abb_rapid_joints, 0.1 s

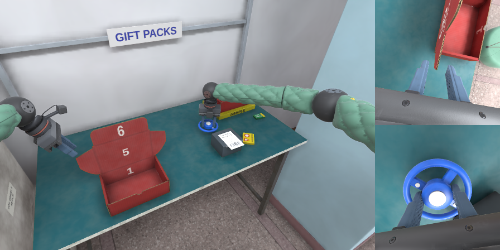R joints 78 19 -93 57 84 -77 61, 1003 -112 53, 1 0 -100, -39 -92 0, 48. L joints 100 69 -108 90 117 -70 -66, 796 510 237, 5 -43 -90, -99 -16 2, 30. Torso joints 733. Base. Camera 148 303 773, 75 -26 -61, -32 -95 1
T_ROB_R: MoveAbsJ [78.4,19.4,-92.7,56.6,83.9,-77.5,60.8], vmax, fine, tool0;
T_ROB_R: g_MoveTo 48.1;
T_ROB_L: MoveAbsJ [99.7,68.9,-107.8,90.3,117.4,-70.0,-66.3], vmax, fine, tool0;
T_ROB_L: g_MoveTo 30.4;
Set_torso [733.0];
Set_base [0.0,0.0,0.0];

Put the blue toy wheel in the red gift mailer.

T_ROB_R: MoveAbsJ [81.5,21.0,-92.8,62.7,85.1,-80.4,64.3], vmax, fine, tool0;
T_ROB_R: g_MoveTo 45.5;
T_ROB_L: MoveAbsJ [99.7,68.9,-107.8,90.3,117.3,-70.1,-66.3], vmax, fine, tool0;
